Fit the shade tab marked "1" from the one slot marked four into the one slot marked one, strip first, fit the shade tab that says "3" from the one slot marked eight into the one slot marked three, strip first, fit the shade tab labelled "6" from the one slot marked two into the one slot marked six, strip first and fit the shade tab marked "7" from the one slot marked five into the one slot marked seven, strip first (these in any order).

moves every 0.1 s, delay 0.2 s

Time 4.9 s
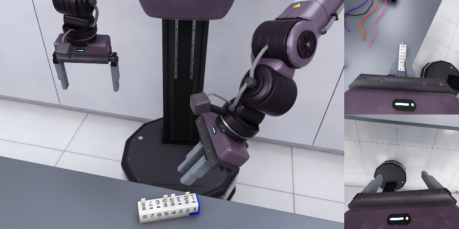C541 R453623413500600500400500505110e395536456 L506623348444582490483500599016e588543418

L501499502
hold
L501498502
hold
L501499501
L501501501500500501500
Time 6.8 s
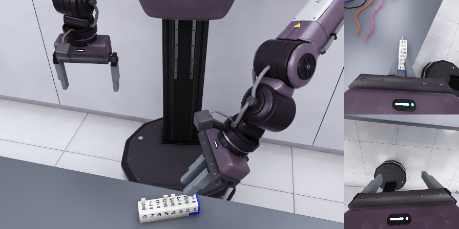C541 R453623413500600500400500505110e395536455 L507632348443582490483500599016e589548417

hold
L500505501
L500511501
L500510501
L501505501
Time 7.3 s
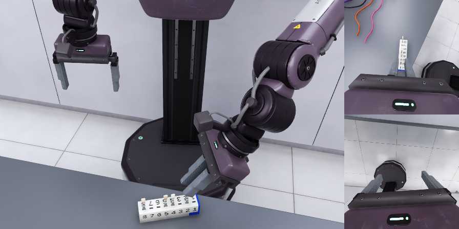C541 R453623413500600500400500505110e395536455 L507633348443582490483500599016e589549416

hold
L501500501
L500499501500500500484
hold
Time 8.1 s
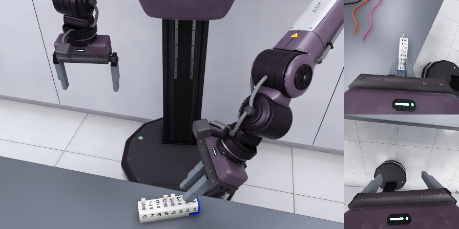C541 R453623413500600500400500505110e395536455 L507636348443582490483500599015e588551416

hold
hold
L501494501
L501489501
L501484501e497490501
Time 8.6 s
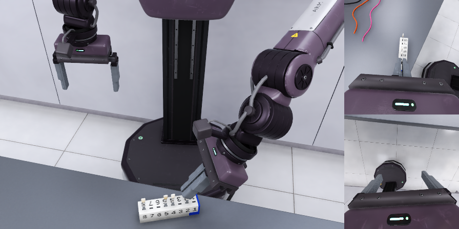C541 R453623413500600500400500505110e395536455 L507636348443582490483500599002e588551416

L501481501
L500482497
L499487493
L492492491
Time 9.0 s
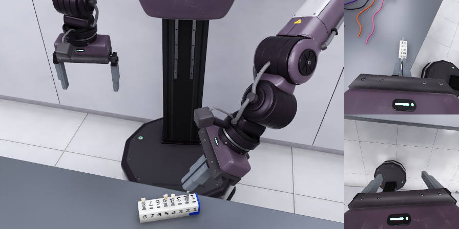C541 R453623413500600500400500505110e395536455 L507629348443582490483500598002e588546417

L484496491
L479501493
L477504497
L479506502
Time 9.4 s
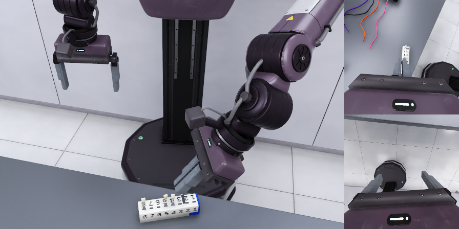C541 R453623413500600500400500505110e395536455 L502626344443582490483500599003e583546416

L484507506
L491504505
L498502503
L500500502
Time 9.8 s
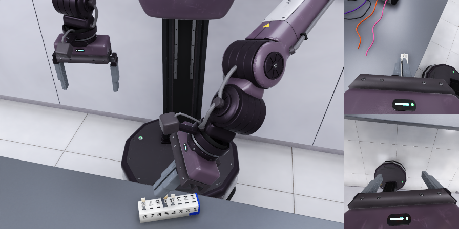C541 R453623413500600500400500505110e395536455 L494629344444582490483500599003e576549414

hold
L501499501
hold
L501499501500500501500
L501499501499500504500
L501499502498500507500
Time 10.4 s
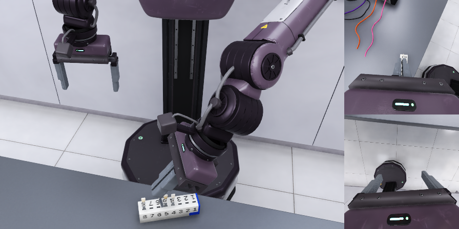C541 R453623413500600500400500505110e395536455 L493630344443582490483500599003e576549414

L502500501498500509500
L502500501499500510500
L501499501499500507500
L500499501499500504500
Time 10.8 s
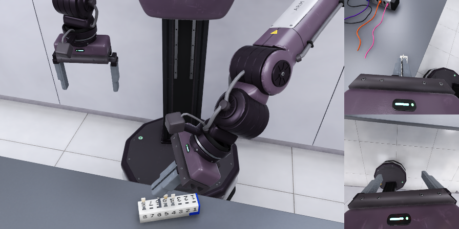C541 R453623413500600500400500505110e395536455 L493630344436576489483500599003e581552414

L500499502
hold
hold
hold
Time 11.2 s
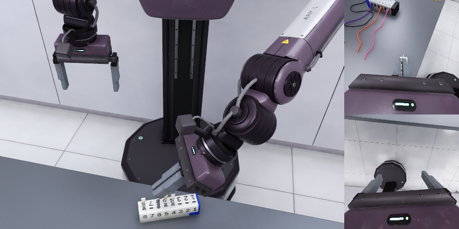C541 R453623413500600500400500505110e395536455 L493630344431571488483500599003e585555414

L500500503
L500501505
L501501505
L501501503
L500501502
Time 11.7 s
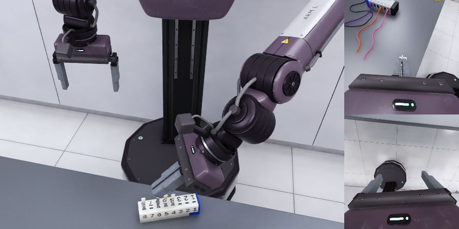C541 R453623413500600500400500505110e395536455 L493630345431571488483500598003e585555414

L500502501
L501503501
L501504501
hold
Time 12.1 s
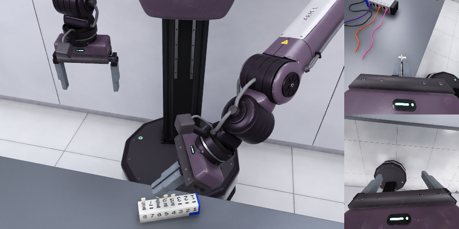C541 R453623413500600500400500505110e395536455 L493631346431571488483500598003e585556414

hold
hold
hold
L501504501
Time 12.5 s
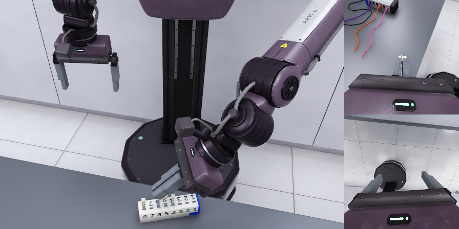C541 R453623413500600500400500505110e395536455 L493632346431571488483500599003e585556414

L501508501
L501508502e495503499
L501505501
hold
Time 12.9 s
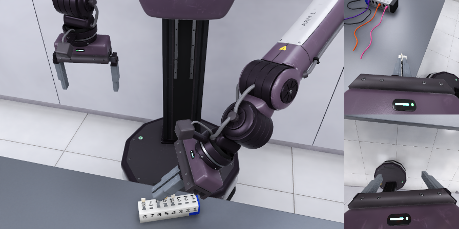C541 R453623413500600500400500505110e395536455 L493634346431571488483500599003e585558414

hold
hold
hold
L501500501500500500513
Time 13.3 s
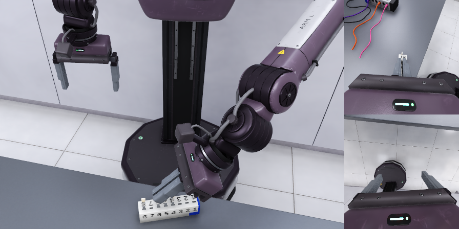C541 R453623413500600500400500505110e395537456 L493636346431571488483500598003e584557414

hold
hold
hold
hold
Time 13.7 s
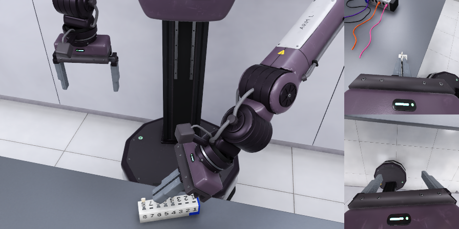C541 R453623413500600500400500505110e395537456 L493636346431571488483500599003e584557414

hold
hold
hold
hold
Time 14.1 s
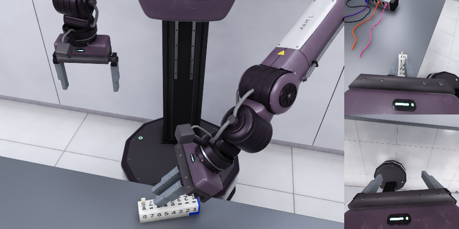C541 R453623413500600500400500505110e395537456 L493636346431571488483500598016e584558414

hold
hold
L498495501501500496500
L496491501501500491500
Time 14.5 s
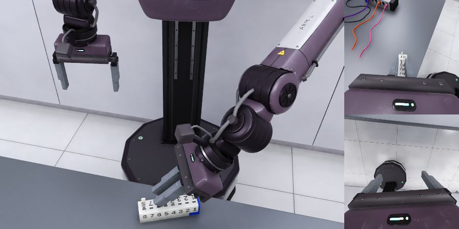C541 R453623413500600500400500505110e395537456 L493636346431571488483500598016e584558414

L495489500501500489500
L497489501502500490500
L503489501501500494500
L509491502
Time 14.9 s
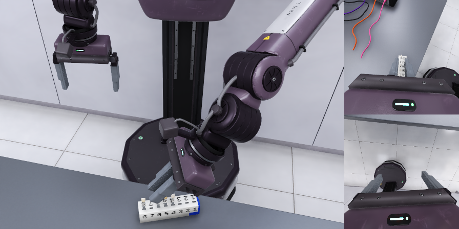C541 R453623413500600500400500505110e395537456 L491633345440580490483500599016e578553414

L513497503
L513501503
L509503502
L504502502
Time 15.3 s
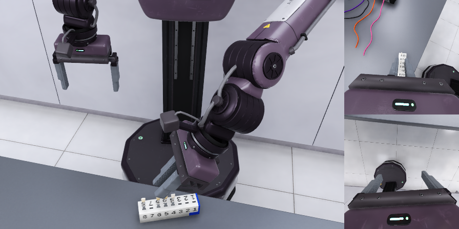C541 R453623413500600500400500505110e395537456 L495630346443582490483500599016e578549414

hold
hold
L501499501
hold
L501500501
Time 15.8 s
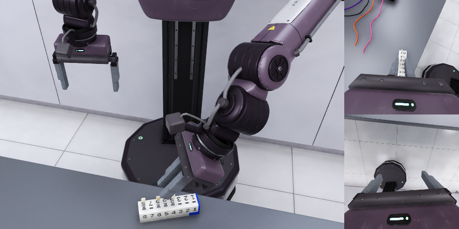C541 R453623413500600500400500505110e395537456 L496631346443582490483500599016e580549414

L501505501
L501510501
L501509502
L501506502
hold
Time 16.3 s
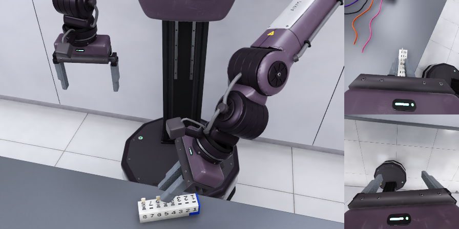C541 R453623413500600500400500505110e395537456 L497634346443582490483500599016e579551414

hold
L500499501500500500484
hold
L501499501
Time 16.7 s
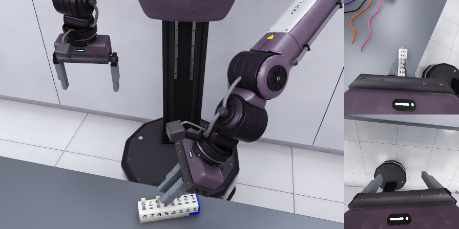C541 R453623413500600500400500505110e395537456 L497636346443582490483500599016e580552414

hold
hold
hold
hold
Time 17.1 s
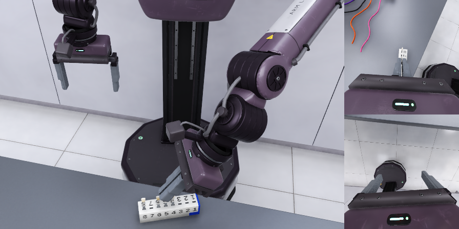C541 R453623413500600500400500505110e395537456 L496636346443582490483500599002e579552414

hold
L501494501
L501489501
L501484501
L501482501
L501483497
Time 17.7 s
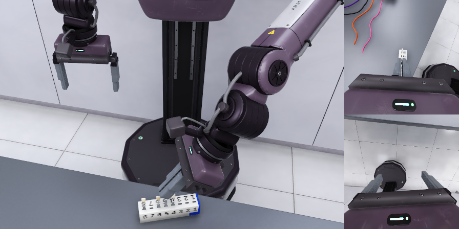C541 R453623413500600500400500505110e395537456 L497632346443582490483500599002e580551414

L499487493
L494493491
L489499492
L486505500
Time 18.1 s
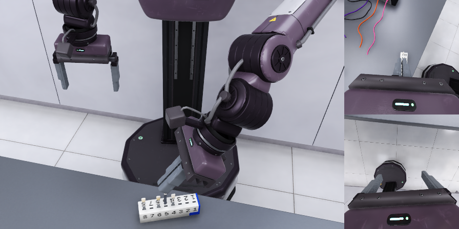C541 R453623413500600500400500505110e395537456 L496626344443582490483500599002e579548415

L487508506e488504498
L493505505
L498502503
hold
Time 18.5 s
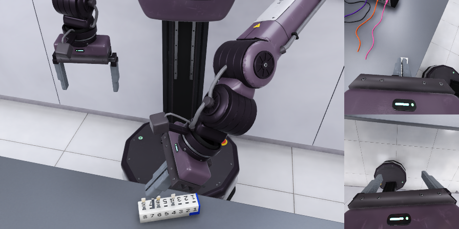C541 R453623413500600500400500505110e395537456 L490629343444582490483500599002e573549413

hold
L500499501
hold
hold
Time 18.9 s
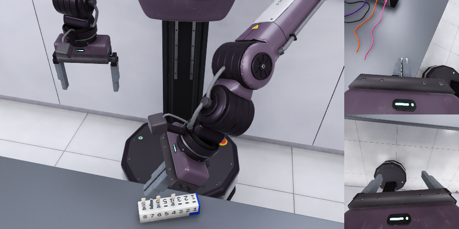C541 R453623413500600500400500505110e395537456 L490629344443582490483500599002e573549413

hold
L501500503
L501501505
L501501505
hold
